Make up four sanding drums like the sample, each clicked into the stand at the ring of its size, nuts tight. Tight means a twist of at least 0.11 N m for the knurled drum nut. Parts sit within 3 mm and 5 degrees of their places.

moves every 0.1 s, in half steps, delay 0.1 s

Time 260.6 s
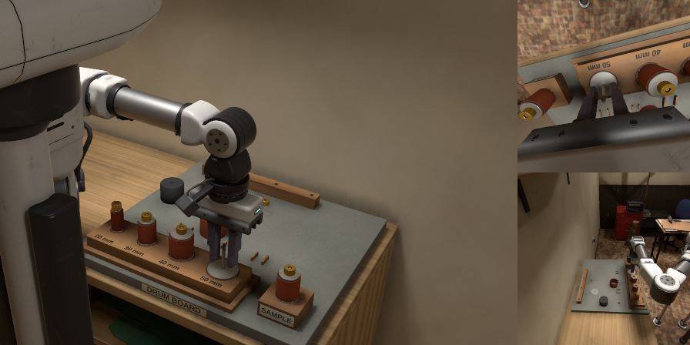C527 R495642451500600500412500547024e411580483

R500446500
R497436503
R491440519
R485456537498500501536
R476478560
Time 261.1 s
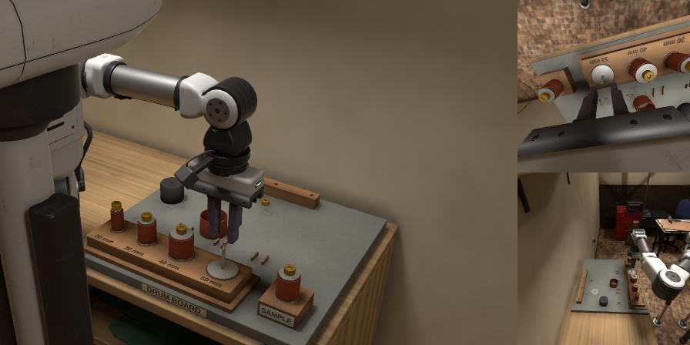C527 R493628453500600500412500547024e407573481

R466494578
R460506591
R457512599
R456514601
R454514602
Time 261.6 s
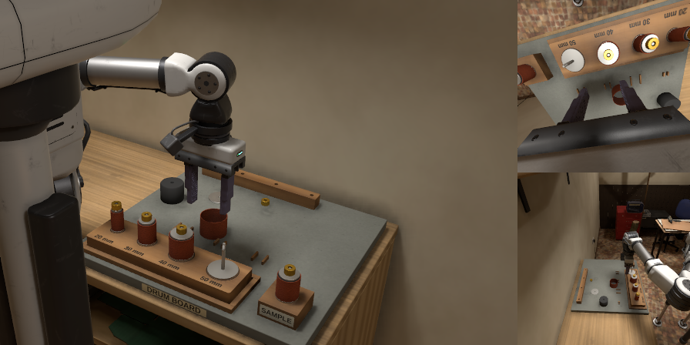C527 R484628475500600499412500547060e393577475

R456514601503500501500
R456514601
R456514601e483518490
R456512601
R459514598
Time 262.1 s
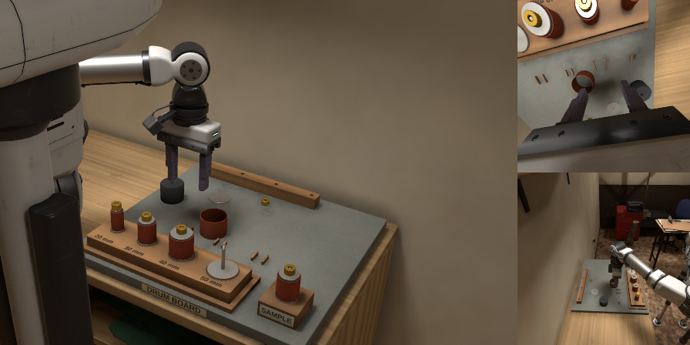C527 R472631501500600499412500547060e387580471

R461518593
R469526576
R478532555
R488530529
R496524510
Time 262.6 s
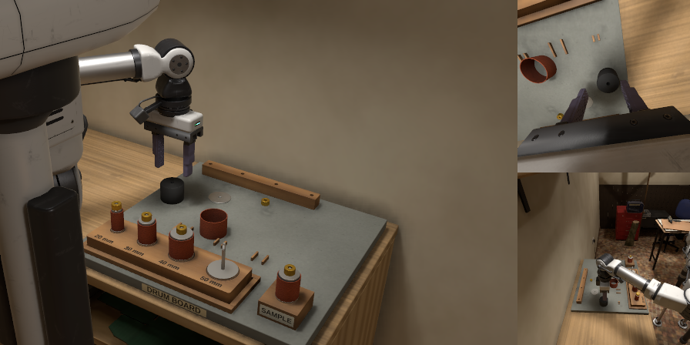C527 R464637519500600499412500547060e388583472

R501514502
hold
hold
hold
R500508500
R500518500
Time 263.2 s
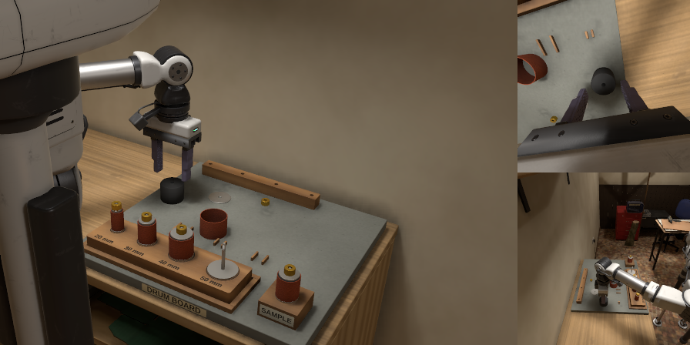C527 R463640520499600500412499547060e388584472

R500530500
R500536500e497526497
R500536500
R500530500
R500518500
